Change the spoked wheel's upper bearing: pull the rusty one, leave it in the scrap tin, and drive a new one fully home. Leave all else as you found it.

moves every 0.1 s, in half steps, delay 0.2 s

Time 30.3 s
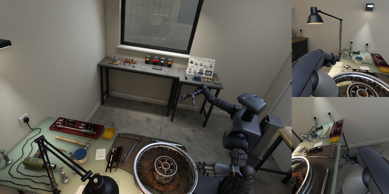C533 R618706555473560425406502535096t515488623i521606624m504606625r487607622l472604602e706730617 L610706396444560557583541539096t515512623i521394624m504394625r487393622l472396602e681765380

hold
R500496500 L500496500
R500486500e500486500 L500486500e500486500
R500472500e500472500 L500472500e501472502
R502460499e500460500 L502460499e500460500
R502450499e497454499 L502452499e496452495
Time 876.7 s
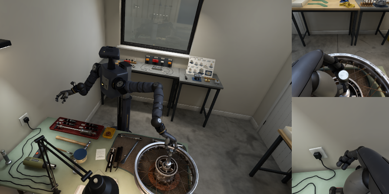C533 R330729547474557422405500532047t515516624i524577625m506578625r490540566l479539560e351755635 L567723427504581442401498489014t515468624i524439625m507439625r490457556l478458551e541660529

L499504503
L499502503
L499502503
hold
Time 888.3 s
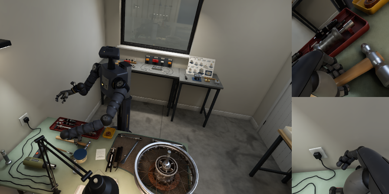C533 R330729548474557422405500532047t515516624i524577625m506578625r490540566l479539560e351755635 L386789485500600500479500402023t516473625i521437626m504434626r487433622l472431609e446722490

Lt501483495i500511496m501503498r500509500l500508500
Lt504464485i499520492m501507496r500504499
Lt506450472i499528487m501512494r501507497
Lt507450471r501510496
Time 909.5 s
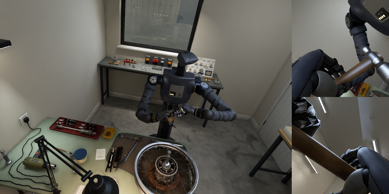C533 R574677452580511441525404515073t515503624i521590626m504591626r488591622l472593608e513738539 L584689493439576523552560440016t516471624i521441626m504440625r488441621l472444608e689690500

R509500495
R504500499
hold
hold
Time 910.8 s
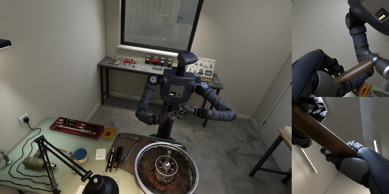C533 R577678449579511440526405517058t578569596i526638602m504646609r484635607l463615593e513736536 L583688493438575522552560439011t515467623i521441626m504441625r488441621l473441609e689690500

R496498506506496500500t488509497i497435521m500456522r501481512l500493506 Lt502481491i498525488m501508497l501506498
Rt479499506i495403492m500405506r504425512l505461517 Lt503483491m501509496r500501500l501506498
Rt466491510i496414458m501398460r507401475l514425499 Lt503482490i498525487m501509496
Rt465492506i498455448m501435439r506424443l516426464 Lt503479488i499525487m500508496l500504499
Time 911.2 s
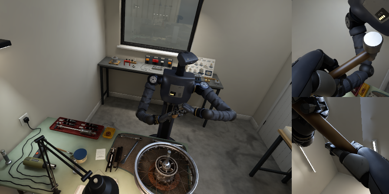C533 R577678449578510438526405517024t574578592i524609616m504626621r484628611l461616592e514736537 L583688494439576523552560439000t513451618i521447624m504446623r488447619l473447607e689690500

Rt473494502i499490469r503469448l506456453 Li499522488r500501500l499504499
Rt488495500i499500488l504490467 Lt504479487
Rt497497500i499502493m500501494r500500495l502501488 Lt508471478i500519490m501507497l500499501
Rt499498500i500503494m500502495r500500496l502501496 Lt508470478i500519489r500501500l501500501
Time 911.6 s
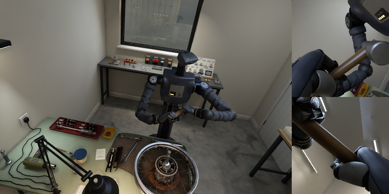C533 R577678450579511440525405515000t536568601i521540567m505539568r490537566l476536563e513736537 L584689493439576523552560439000t512452619i520452623m503448622r488447619l472449607e689690500

Rt501499500i500503494r500501495l503501495 Lt508470479i500520489
R500500500t500499501m500503496r500501495l502502496 Lm501508496r500501500l501501500
Ri500504494r500501494l502502496 Lt509470480i500521488r500501500
Rm501504497r500502494l502503496
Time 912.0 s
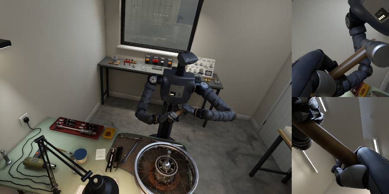C533 R577678450580512441525404515000t535566601i520540565m505538565r490536563l477536556e512736537 L584689493439576523552561440000t512452618i520452623m503448623r488448619l472447609e689690500

Rt499500500i500505495m501503497r500502493 Li499521488r500501500
Rm500504498l503503497 Lt509469480m502509496
Rr500503493 Li498522488r500501500
Ri500506495 Lr500501500
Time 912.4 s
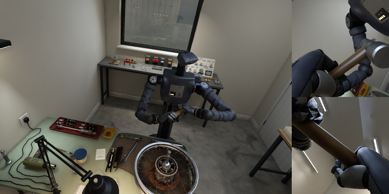C533 R577678450580512441525404514000t535565602i520540564m506538564r490536561l477537554e512735536 L584689493439576523552561440000t512451618i520452623m503448623r488449619l473447609e689690500

Rr500503493l503503499 Lt509468479m500510495
Rm500505497 Li497522487r500501500
Ri501507495r500503492 Li497523487r500501500
Ri501506495r500504492 Lt509467478
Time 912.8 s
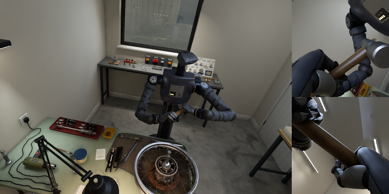C533 R577678450580512441525404514000t535565602i520540564m505538565r490537560l478537553e512735536 L584689493439576524552561440000t513451619i521453624m504448623r488451619l473447609e689690500

Rm500506497l503503499 Lr500501500
Rl503503500 Lr500501500
Ri500507495 Li497524486
Rm500506497r499504491 Lm502510495r500501500
Lr500501500
Rm500507497
Lr500501500
Rr500505491l502504500 Lr500501500
Rm500507496
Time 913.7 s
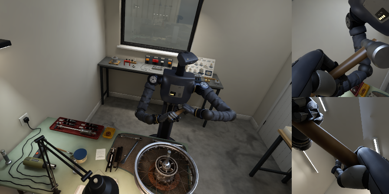C533 R577677450580512441525404514000t535565602i520540564m506539565r490538560l479537555e512735536 L584689493439576523552561440000t512451619i521453624m503449624r488454619l473447609e689690500

Rr500505490 Lr500501500
Rm500508496l501504499 Lr500501500
Lt509466477
Lr500502499
hold
Rr499505489l500504500
hold
hold
Ri501507495
hold
hold
Rr500505488 Ll501501500
Li497524486
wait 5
Rl501503499
hold
hold
Rm499509496
Rl502502500
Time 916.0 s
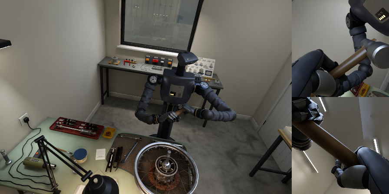C533 R577677450580512441525404514000t535565602i521540564m506539564r490537559l476538554e512735536 L584689493439576524552561440000t512451619i521453624m503449624r488456618l473446609e689690500

hold
Lt510466476
Rr499505488
hold
Rm500509496l502502500
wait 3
Rl502502500
hold
hold
Rm500509497r500506489 L501498502497500499500t505479489i498514493m501506497l500501500
Lt500498499i500501499m500501499l500501500
Lt500501500i500499500m500499500r500499500l500499500
Lt500502500i500498500m500497500r500497500l500497500
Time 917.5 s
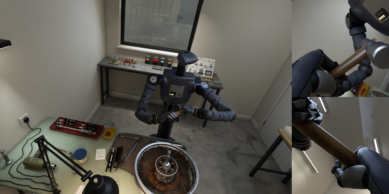C533 R577678450580512441525404515000t535565602i521540564m505539564r490537559l476537555e512735536 L584689493439576523552561440000t512452620i521452624m503448624r488456618l473446610e689690500

Lt500502500i500497500m500496500r500495500l500496500
Lt501508501i500490500m500492500r500491501l500492500
Rl502501499 Lt502521503i501481501m500484501r499480502l499486500
Ri500508496 Lt503533502i499477501m500477501r499470503l499483501
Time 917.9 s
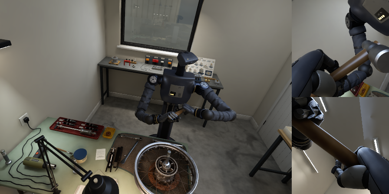C533 R577678450580512441526405515000t535565602i521540564m505539564r490537559l476537555e512735536 L584689493439576523552560439000t512458621i522448625m503445624r488452618l473442610e689690500

Lt504540500i499474501m501476501r500474503l500478500
Lt502525500i499482500l500482500
Lt500505500r500489500l501489499
Lt499493501m500497500l501495499
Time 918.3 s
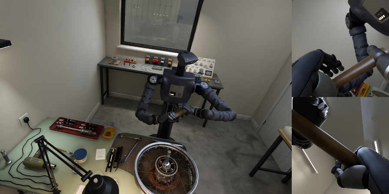C533 R577678450579511440526405517000t535565602i520540564m505539564r490538559l476537554e513736536 L584688493439576523552560439060t516495624i521421626m504420625r488422622l472420610e689690500

hold
Ri501509497
Rm501510498l502501500
hold
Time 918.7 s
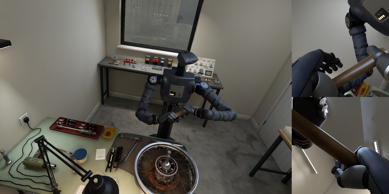C533 R577678450579511440526405518000t535565602i520540564m505539564r490538559l477537554e513736536 L584689493439576523552560439063t515493624i521415626m504415625r487414622l473412609e689690500

hold
Ri501509497m500510498
hold
hold
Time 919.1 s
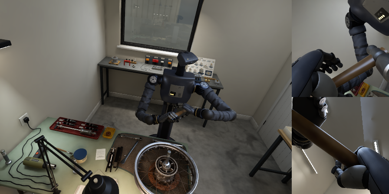C533 R577678450579511440526405518000t535565602i520540564m506539564r490538559l477537554e513736536 L584689493439576523552560439063t515492624i521415626m504415625r487414622l473412609e689690500

L503496501
L508490499
Ri501509498l502501500 L517478494
L528464491
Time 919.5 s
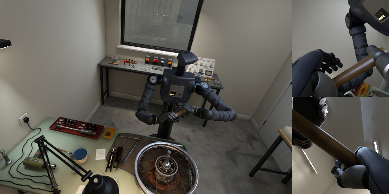C533 R577678450579511440526405518000t535565602i520540564m506539564r490538559l477537554e513736536 L584688493439576523552560439063t515492624i521415626m504415625r487414622l473412609e689690500

L538450487
Rm499510498 L547440482e512486504
L553436482e508494504
L557436481e505494503
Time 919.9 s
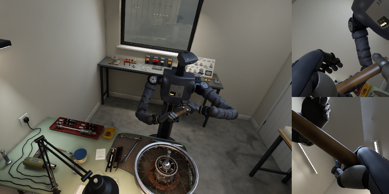C533 R577678450579511440526405518000t535565602i520540564m506539564r490538559l477537555e513736536 L590681491439576523552560439063t515492624i521415626m504415625r487414622l473412609e691687501

R494498502 L563444481t500505500i500495500m500495500r500495500l499495499e510488505
R484500503 L572452482e513494508
R466498505 L580464482499498498500e516498511
R444498508l501501499 L581482477496496495500e525492517
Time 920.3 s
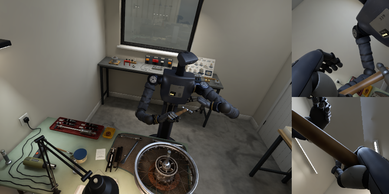C533 R576678450579511440526405518000t535565602i520540564m505539564r490538559l477537555e513736537 L603667486439576523552560439064t515493624i521414626m504414625r487413622l473410609e693685502

R422498511m500509497 L564502470490490489500e527484518
R408500514 L535522461480482479500e518478511
R401498512512502498500 L504542448468474466500e507474502
R403500507518506498500 L476562434456468456500e496470493
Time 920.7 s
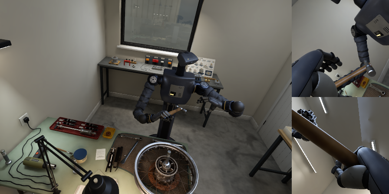C533 R562678452579511440526405518000t535565602i520540564m505539564r490538559l476537555e507736539 L621664479443581514559553440072t515497624i521410626m504410625r487409622l472409609e698683505

R413500504527510498500 L462574428444466447500
R425502497538516500500 L463576426436472441500
R434502492546520499500l502502499 L471570425432480436500
R442502490552524499500e394430548 L479562429431490432500
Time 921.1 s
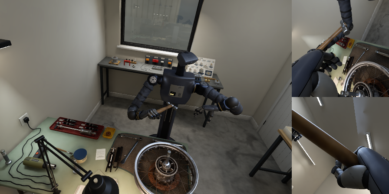C533 R542679453575519437528404504000t535565602i520540564m505539564r490538559l476537555e495733546 L617679463476593472584506446072t515497624i521410626m504410625r487409622l472409609e698677504

R445502487555526501500m501509497e383400547 L482554432431500432500
R443502487555526501500 L484544438432508430500
R443504487557526500500 L484534444434514427500
R442502485556526498500e451416516 L482526447438518428500e445480474
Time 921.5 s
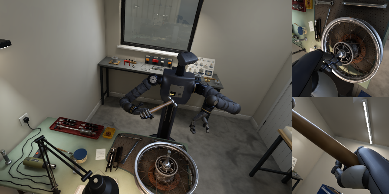C533 R528681450563544436528410466000t535565602i520540565m506539564r490538559l477538554e474719555 L615691445521567429572440465072t515497624i521410626m504410625r487409622l472409609e688671497

R441502486554526499500e460398511 L482520451442522427500
R442504483556528498500 L477514455443528424500
R436500483554530499500m499509497r499505489 L472510461447530423500
R444502483554528499500i501508496l502501500 L466506467449530422500
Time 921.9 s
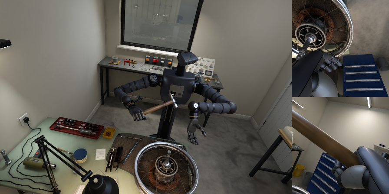C533 R515683447549569447520431430000t535565602i520541565m506539565r490537559l477538554e460696559 L612694432532511406523403496072t515497624i521410626m504410625r487409622l472409609e676667492

R443502481554526499500 L461504471450532420500
R445502480554526497500 L456504475452532419500
R454502483548524499500 L451504480453532421500e453484492
R472500486540520499500l501501500 L449504485453532423500e460490494
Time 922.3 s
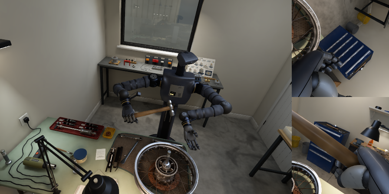C533 R501685444538587468503465407000t535565602i521541565m505539565r490537559l477537554e460685554 L603693424500462407468412536072t515497624i521410626m504410625r487409622l472409609e665665488

R494500487531516498500i501507495 L444506489455532422500e482522496
R520498489520510496500r499506490 L442512496455532420500e508554497
R539496491509504497500m500509496l502502500 L443516500451532421500
R546494493503502497500e509498489 L442520504450532424500e527556506
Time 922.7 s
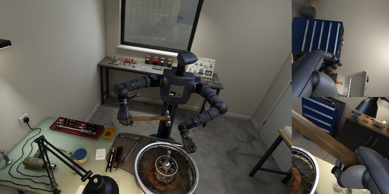C533 R496687441533594489489492401000t535565602i521541566m506539565r490537558l476537554e464678542 L588694422451447431442461571072t515497624i521410626m504410625r487409622l472409609e657666487

R541496497i500507494r498506491 L440520509453530427500e543568509
R529496499 L455524511458524436500e525538506
R518494498 L463516508467520450500e507512502
L473512507478514465500e507508502
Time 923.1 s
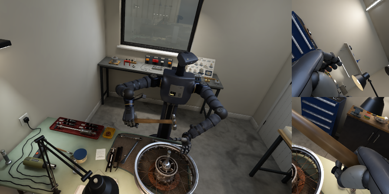C533 R505687440532594491488495401000t535565602i521541565m506539564r490537558l476537555e467677537 L574699424413468464456522587072t515497624i521410626m504410625r487409622l472409609e661678488

Ri500507494 L485506505487508481500e500502500
Rm499509496 L495502504494504494500e503498501
Rl502502499 L499498503
L501498502500500500500
